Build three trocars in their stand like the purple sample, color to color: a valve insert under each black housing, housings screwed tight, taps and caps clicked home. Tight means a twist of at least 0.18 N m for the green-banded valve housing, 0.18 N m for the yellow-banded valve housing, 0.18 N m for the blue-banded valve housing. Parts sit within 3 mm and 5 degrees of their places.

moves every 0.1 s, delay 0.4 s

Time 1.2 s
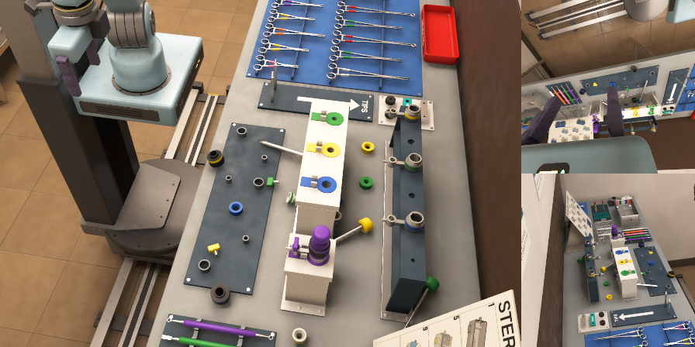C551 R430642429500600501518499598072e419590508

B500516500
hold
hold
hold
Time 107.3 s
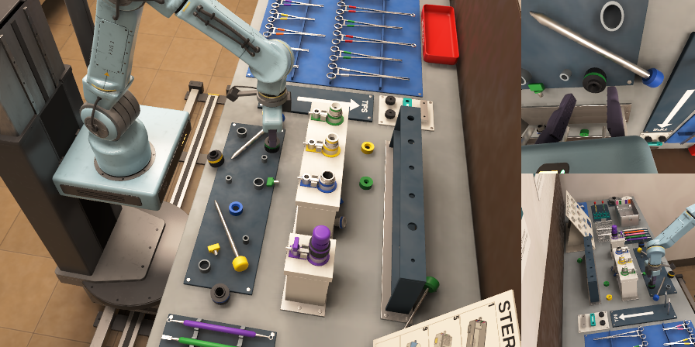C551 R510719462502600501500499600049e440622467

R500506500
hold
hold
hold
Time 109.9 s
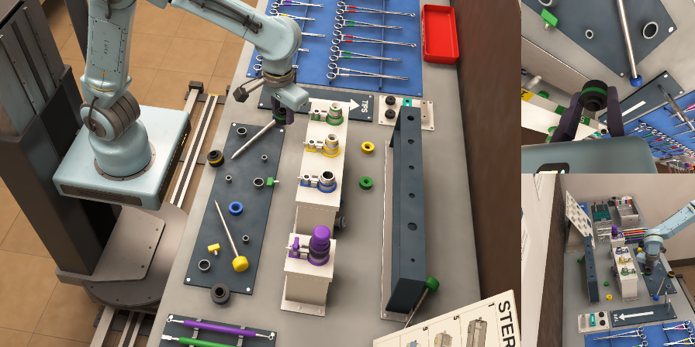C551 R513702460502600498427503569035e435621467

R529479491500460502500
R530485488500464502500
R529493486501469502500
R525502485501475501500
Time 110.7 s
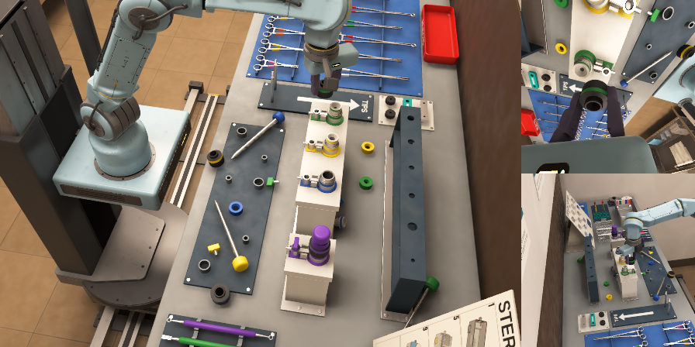C551 R534682453500600499408500460035e452629456

R500501500500499500500
hold
hold
hold
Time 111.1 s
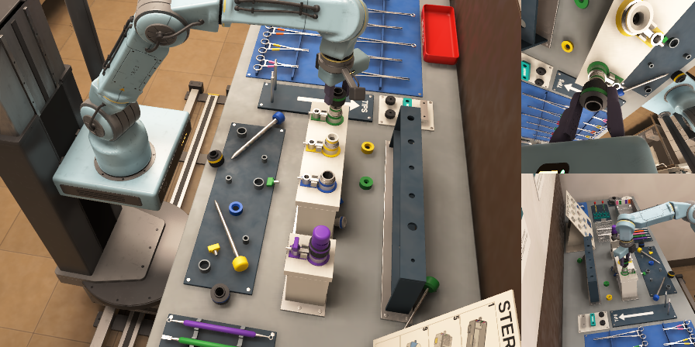C551 R540685449500600500418500443035e458633453

R500501500
R500503500501500500500
R500504500
R500505500e501502495
R500505501
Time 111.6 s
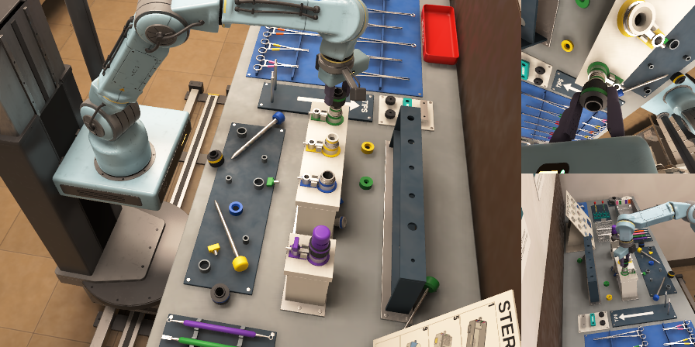C551 R540685449500600500418500442035e458633453

R500505500
R500505501
R500506500
R500506499
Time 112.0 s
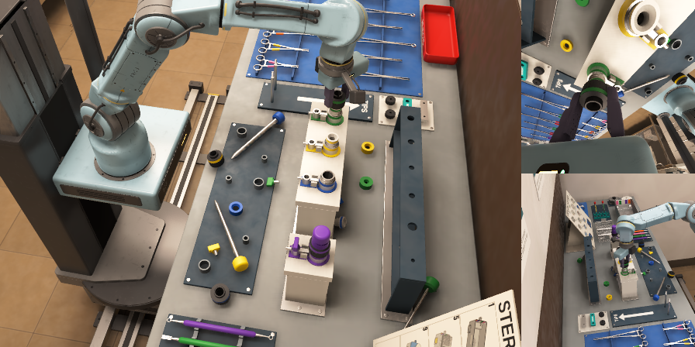C551 R540687449500600501418500442035e458633452

R500505500
R500506500
R500506500
R500500500
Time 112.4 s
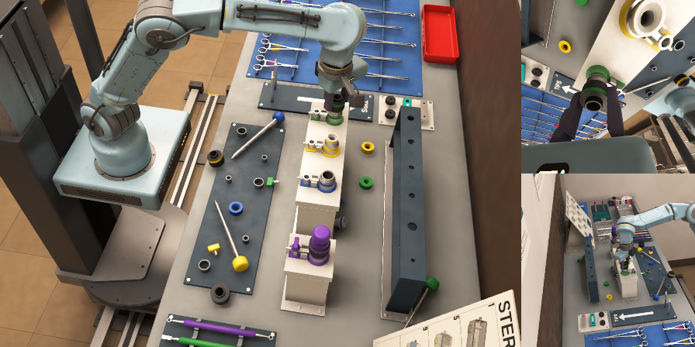C551 R540690449500600501418500442035e458634451

hold
hold
hold
hold
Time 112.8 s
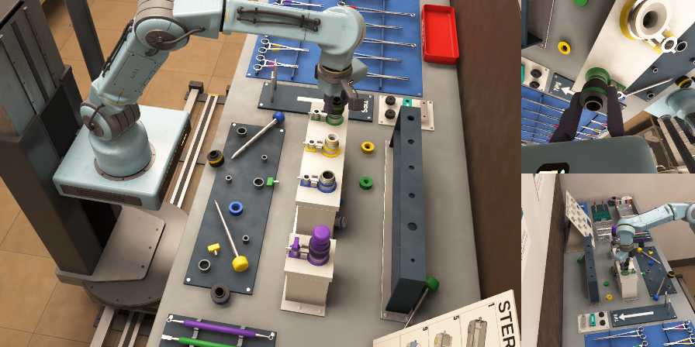C551 R540691449500600501418501443035e458634451

hold
R499500500500502501500
R498501502500512501500
R498501504500523500500
R498502506500535500500
R498502507501544500500
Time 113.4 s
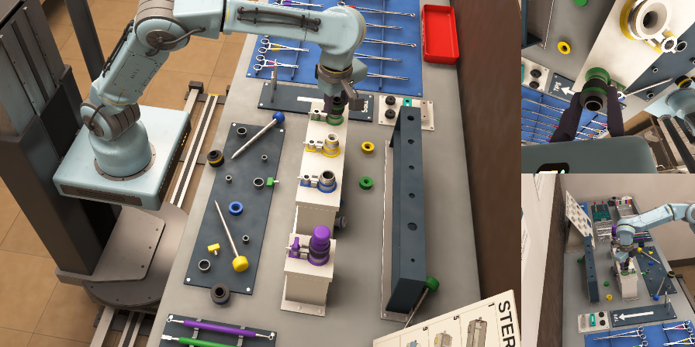C551 R540691449500600501418500443035e458634451

R500502508501549500500
R501502508500549500500
R502502507500550500500
R504502507500550499500
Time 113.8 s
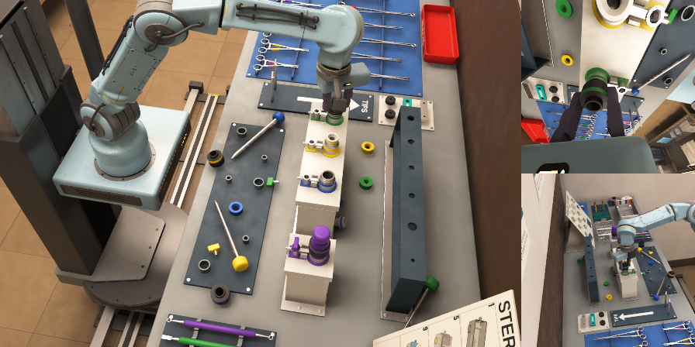C551 R539691451500600501402500482035e458633453

R505502506500549499500
R506502505501550499500
R507502504501551499500
R507502502500551500500
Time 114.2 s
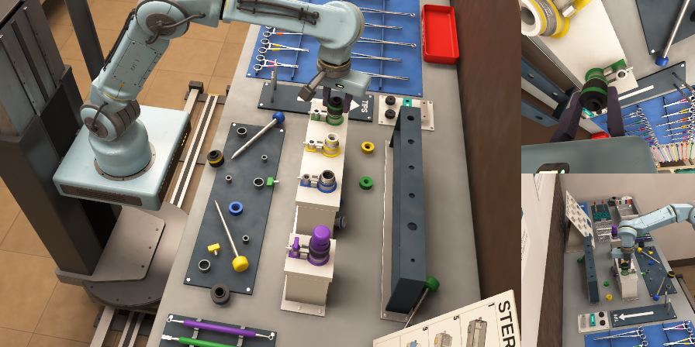C551 R540691454500600501415500553035e458632458

R508502501500553500500
R508502499500553499500
R507502497500553499500
R507502496501554499500
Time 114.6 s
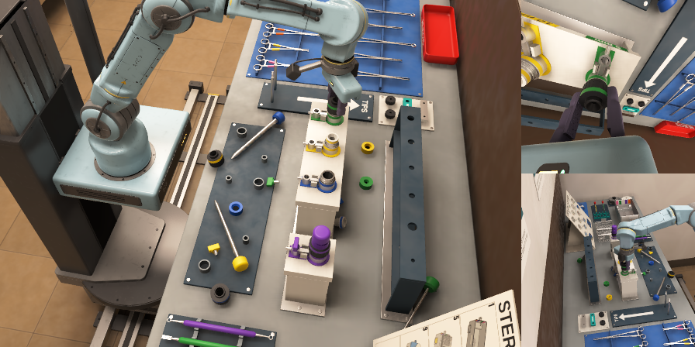C551 R543691456501600500475500597035e460632463

R506502494500554499500
R505502493500556500500
R503502492500556500500
R501502491500557499500
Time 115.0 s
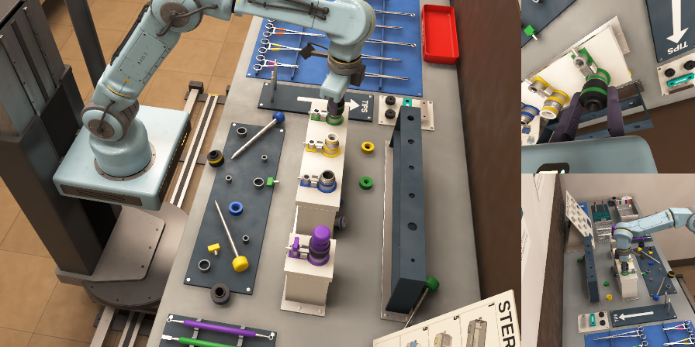C551 R546692455501600499552500585035e464634467

R499502491500556499500
R498502492500558500500
R496502492500558500500
R494502493500556499500
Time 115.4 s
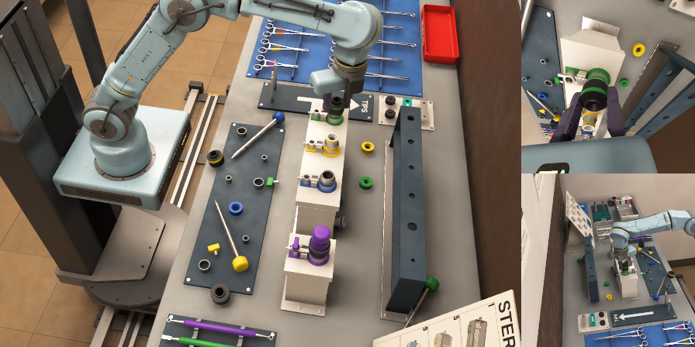C551 R548692452500600498598500518035e467636470

R493502495500555500500
R493502496500554500500
R492502498500555500500e497497508
R492502499500554500500e496497509
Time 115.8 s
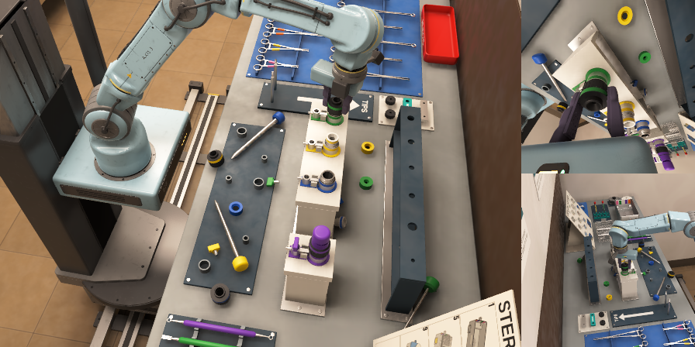C551 R547692449499600499577500437035e469637473

R492502501500554500500
R492502502499551500500
R494502503499541500500
R496502503500528500500
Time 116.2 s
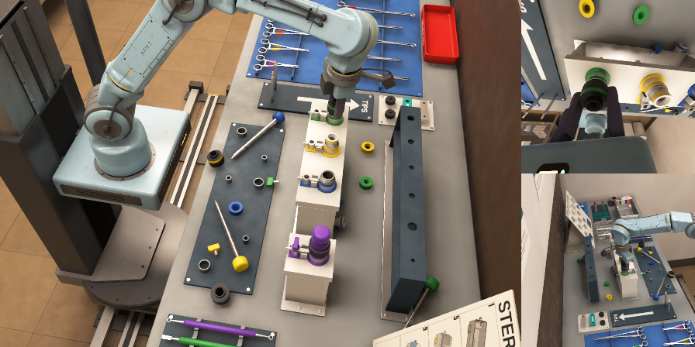C551 R544692447499600500506500400035e468636477

R498502501500514500500
hold
hold
R500500500500500500500
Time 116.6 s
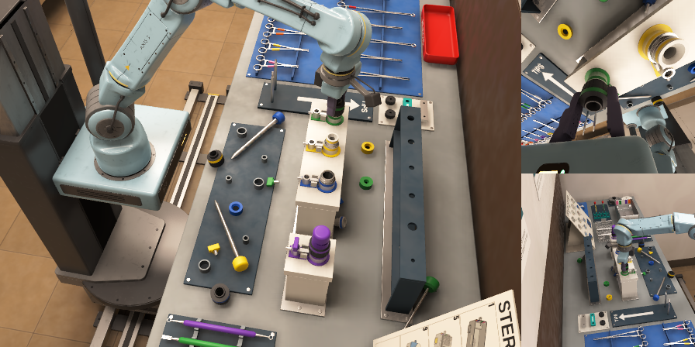C551 R541692448499600500442500419035e467635482

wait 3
R500500500500500500510
R500500500500500500509
hold
hold
R500500499500498500500
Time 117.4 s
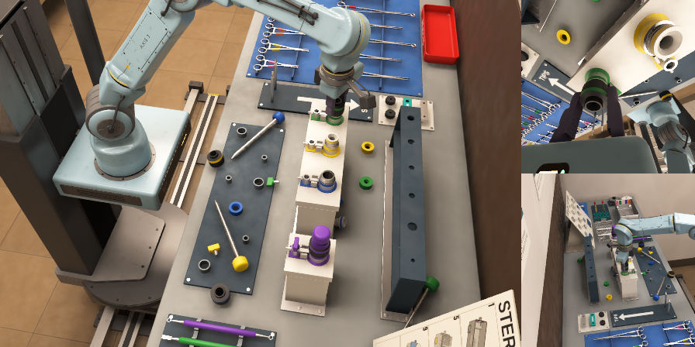C551 R541692449499600500436500423035e467635483

R501500497499488500500
R502500495499476500500
R505500495500463500500
R508500496500452500500
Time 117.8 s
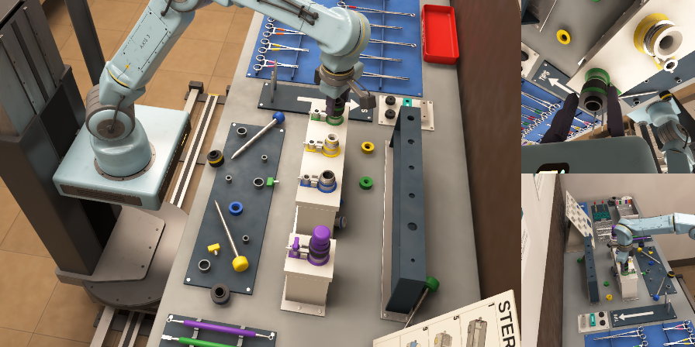C551 R541692449499600500436500423044e467635483

R510500499500446500500
R510500501499446500500
R510500503499446500500
R509500505500445501500
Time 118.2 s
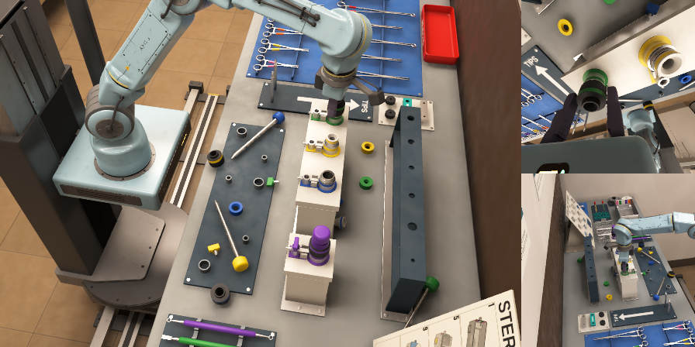C551 R542692447499600500466499406044e467635480

R508500507500445501500
R506500509500445500500
R504500509500445500500
R502500510499445500500
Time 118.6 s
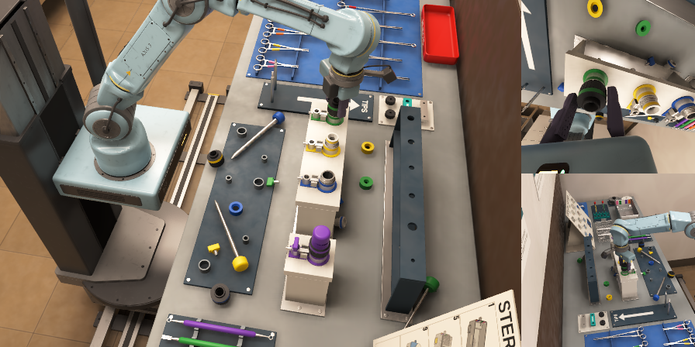C551 R546692447500600499546499411044e468636475

R500500511499445500500
R498500510500445500500
R496500509500445500500
R494500508499445500500
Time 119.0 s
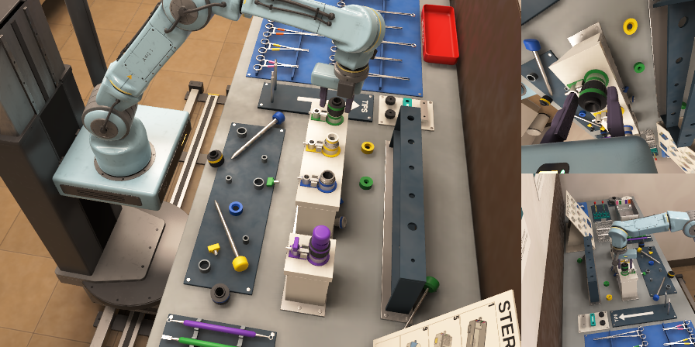C551 R549692450501600500597499476044e469637471

R492500507499446500500
R491501505500447501500
R490500503500447501500
R490499501500447500500
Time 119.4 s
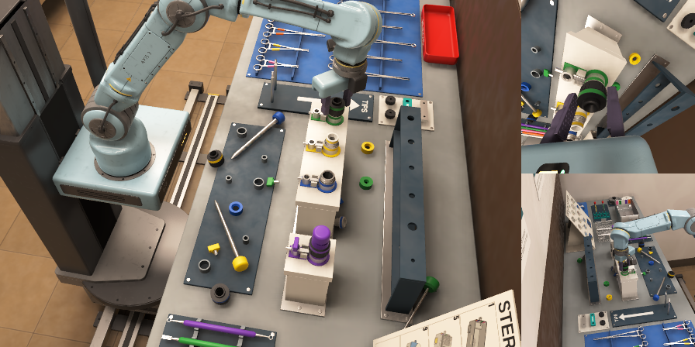C551 R548692455501600500582499557044e466635468

R490500499499447500500
R491500497499447500500
R492500496500449500500e492498487
R493500494500450500500
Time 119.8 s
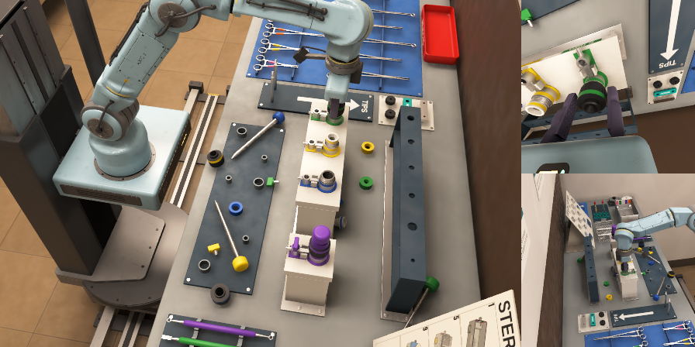C551 R544692457501600501514499599044e462633465

R494500492500449500500
R496500492500450500500
R497500491500451500500
R498500491500452500500
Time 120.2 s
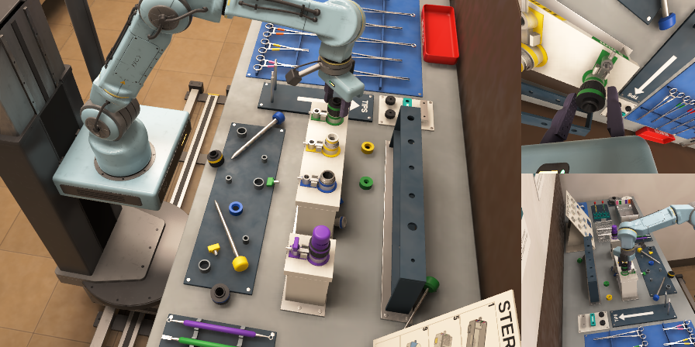C551 R541692456500600501439499580044e458631461

R501500491499451500500
R503500491499451500500
R504500493500456500500
R505500495500464500500
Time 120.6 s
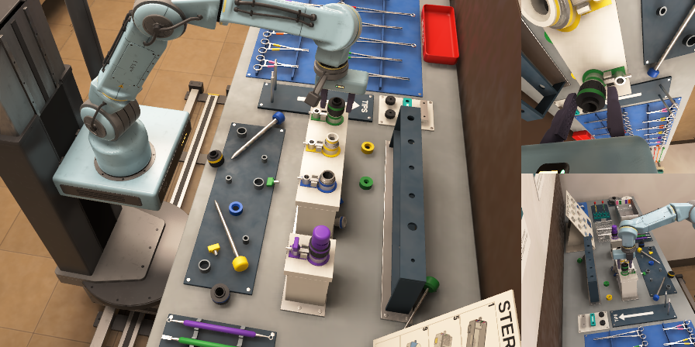C551 R538692453500600502401499515044e457632456

R505500498500476500460
R502500500500489501460
R500501500500497501460
R500500501500500500463
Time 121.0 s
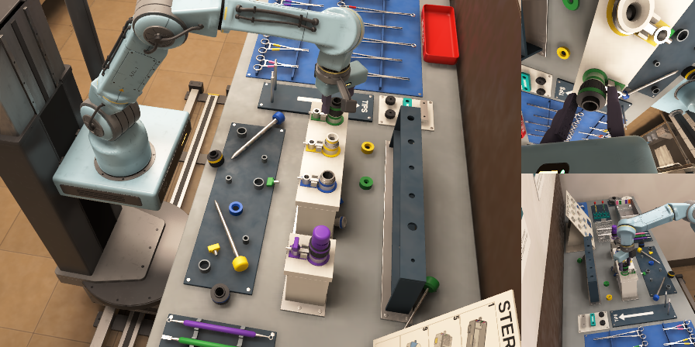C551 R539692449500600501415500447044e457633451

R500500500
hold
hold
hold
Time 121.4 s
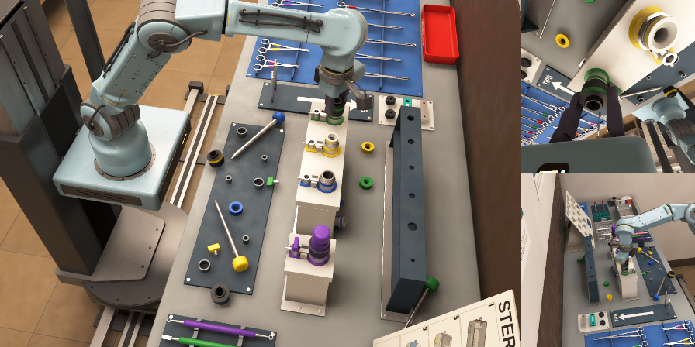C551 R540692448499600501430500429035e459635450

R499501501500511500500
R498501503500524500500
R497501505500536499500
R497502507500544499500
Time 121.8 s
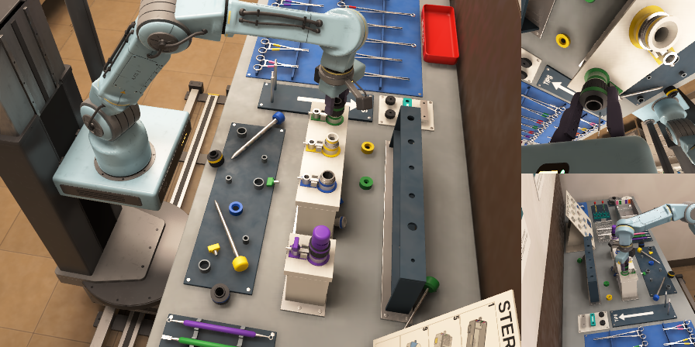C551 R540692448499600501429500429034e459635450

R498502507500548499500
R500502508500549500500
R501502507500549500500
R502502507500551499500
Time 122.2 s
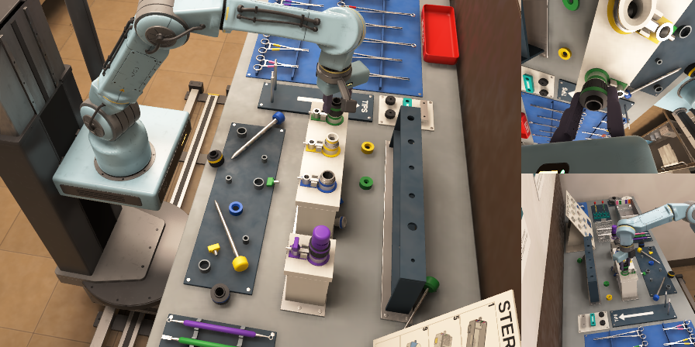C551 R540692450500600501407500464034e458633452

R503502507500551499500
R504502506500551499500
R505502505500551500500
R505502503499543500500
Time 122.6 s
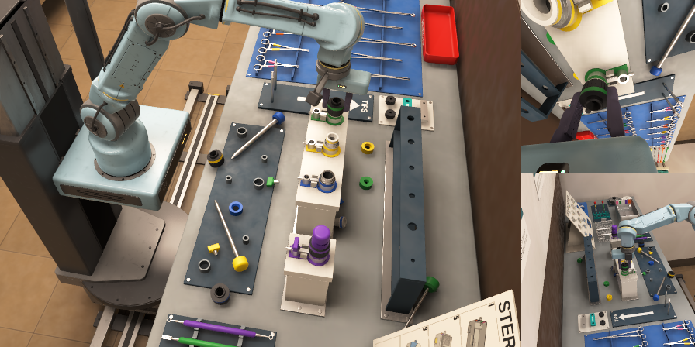C551 R540692453500600501407500536034e458632457

R503502502499529500500
R502502501500520500500e502501500
R501502500500518500500
R501502500500518500500
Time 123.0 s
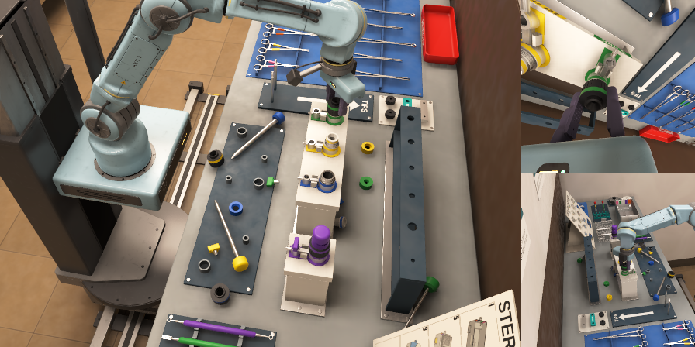C551 R542692456501600501457500590034e459632462

R501502500499518500500
R501502500499517500500
R501502500499517500500
R501502500499518500500
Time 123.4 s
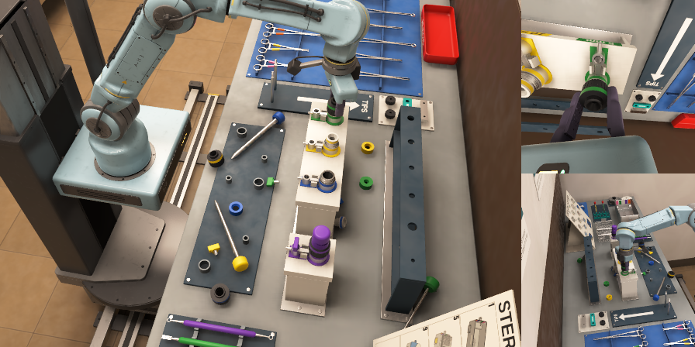C551 R544692456501600500487500599034e461632463

R501502500499518500500
R501502500499518500500
R501502500499518500500
R501502499500519500500
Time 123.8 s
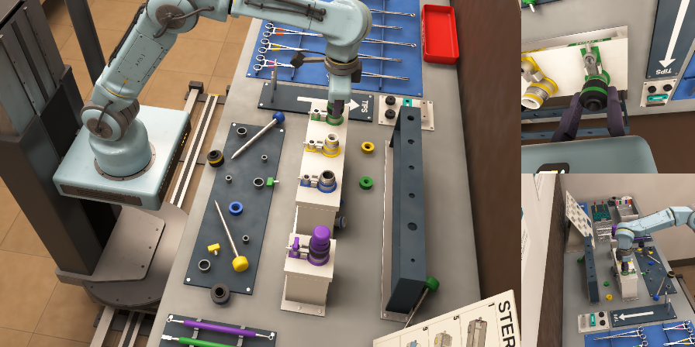C551 R545692456502600500513500599034e462633464

R501502499500518501500
R501502499500518501500
R501502499500518500500
R501502499500519500500
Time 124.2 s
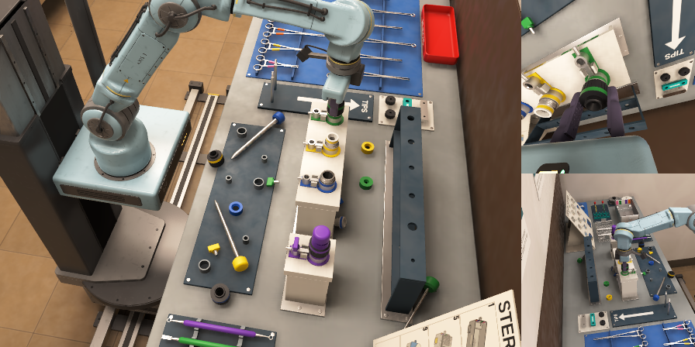C551 R546692456502600500539500592034e463633466

R501502499500519500500
R501502499500518500500
R501502499500519501500
R502502497500531500500
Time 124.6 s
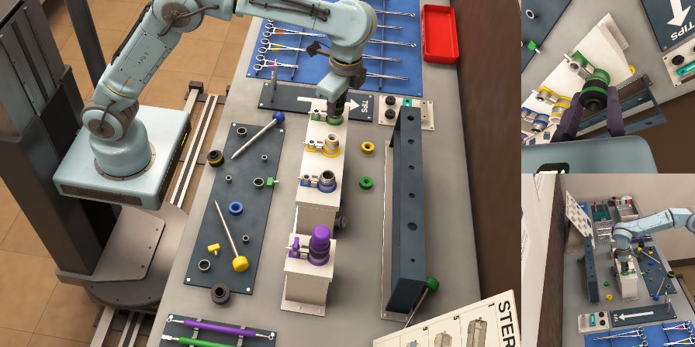C551 R547692455501600499562500578034e464634467

R502502494500546500500
R501502493500554500500
R500502492500556500500
R498502493500555500500
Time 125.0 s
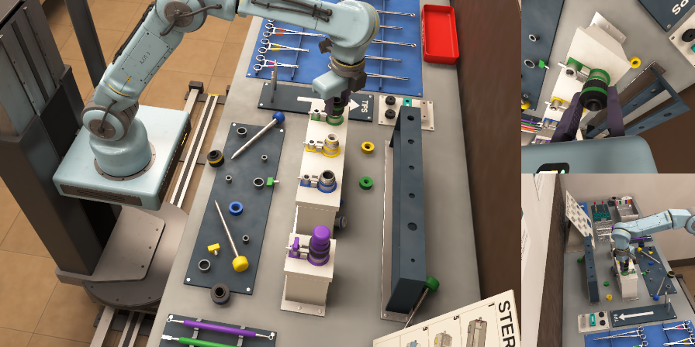C551 R548692454501600499584500555034e466635468

R497502493500556500500
R495502494500556500500
R494502495501556500500
R493502496501555499500
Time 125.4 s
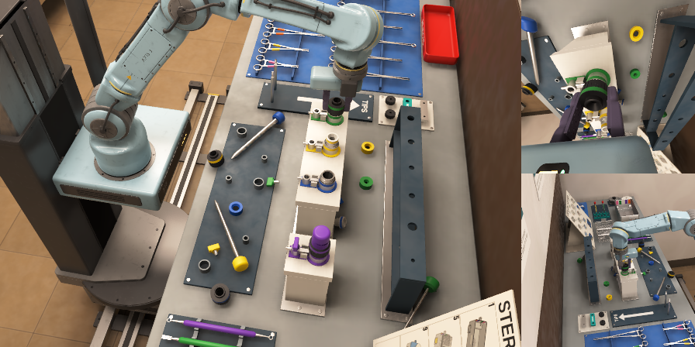C551 R548692451500600498597500478034e468636471

R492501497500556500500
R493501499500550500500
R495501500500535500500
R496501501500523500500
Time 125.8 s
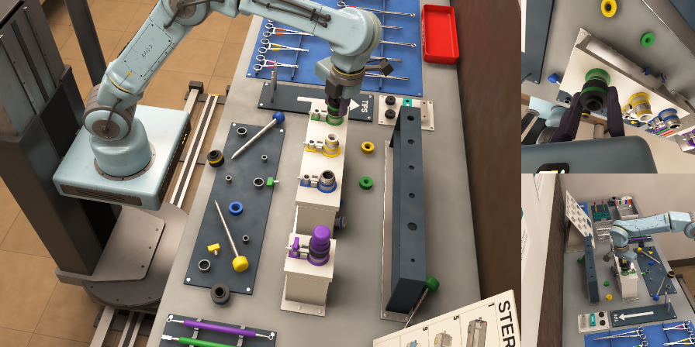C551 R546692448499600499548500412034e469636474

R497501501500519500500
R497501501500518500500
R498501501500517500500
R497501501500517500500
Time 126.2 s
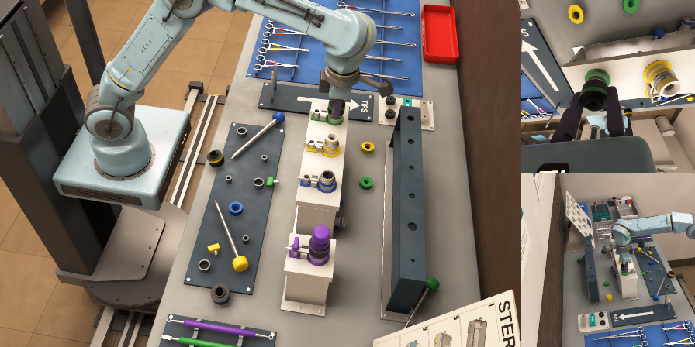C551 R543692448499600500486499401034e468636479

R497501501500521500500
R497501502500524500500e498499504
R498501502500517500500
hold
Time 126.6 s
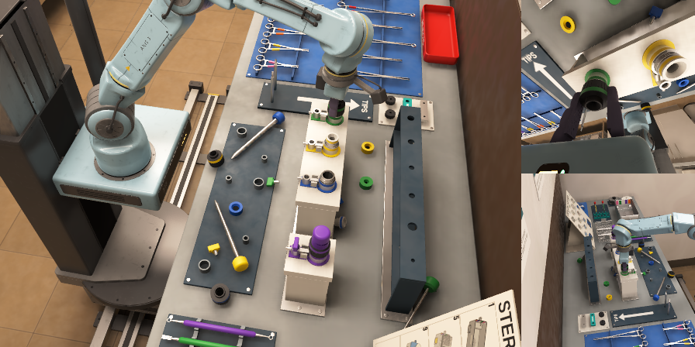C551 R542692448499600500460499408034e468636481

R500501500500501500500
hold
R500501500500500500510
hold
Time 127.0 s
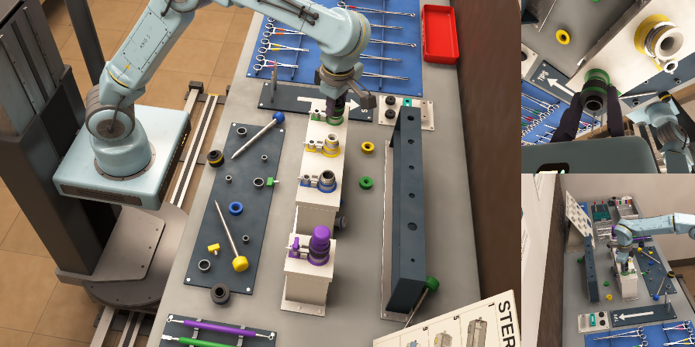C551 R541692449499600500436499423034e467635483

hold
hold
R500500499500499500500
R501499497500490500500
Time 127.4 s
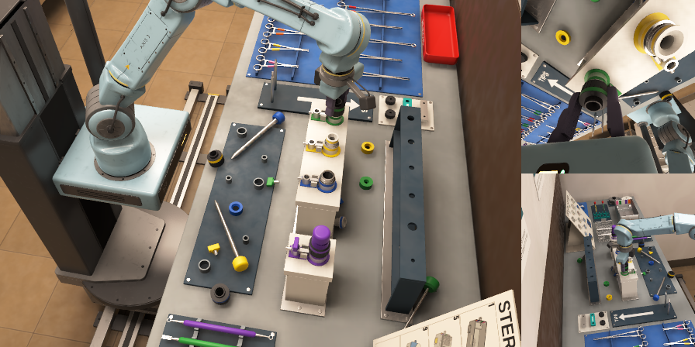C551 R541692449499600500436499424037e467635483

R502499495500479500500
R504499495500465500500
R507499497500453500500
R510500499500448500500
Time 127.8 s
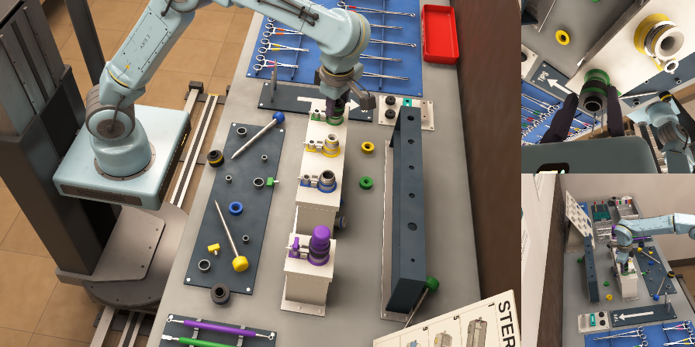C551 R541693448499600500438499422045e467635483

R510501500500446500500
R510500502500444500500
R509500505499445500500
R508500507499445500500
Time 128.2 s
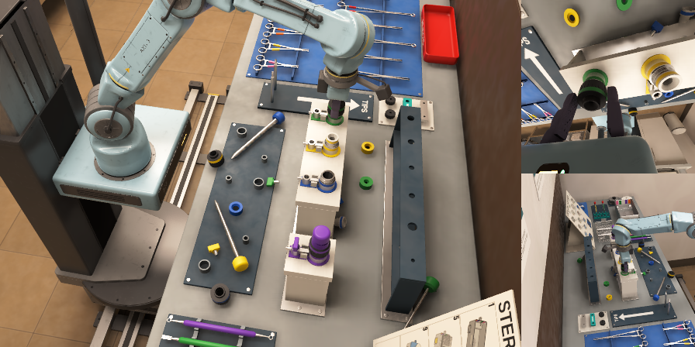C551 R543692447499600499491499400045e467635478

R507500508500444500500
R505500508500445500500
R503501510499444500500
R500500511499444500500
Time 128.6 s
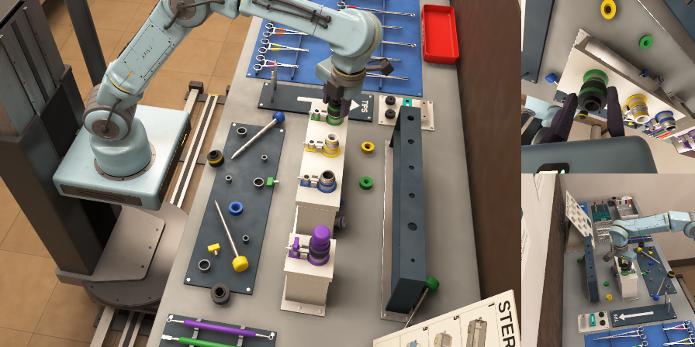C551 R547692448500600499568499427045e469636473

R498500510499444501500
R496500510500445501500
R494500509500445500500
R492500507500445500500
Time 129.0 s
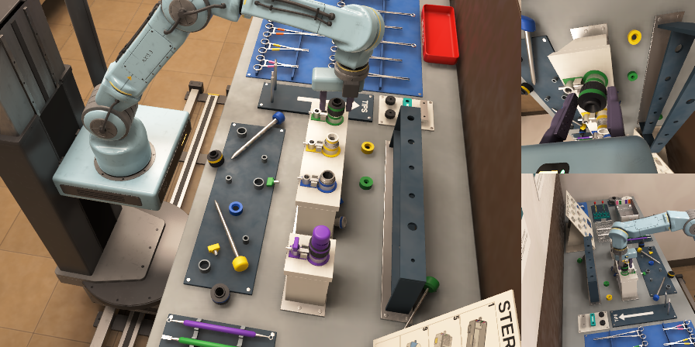C551 R549692452501600499600499503045e468637470

R492500506499445500500
R491500504499447500500
R490499501500448500500
R490500499500447500500
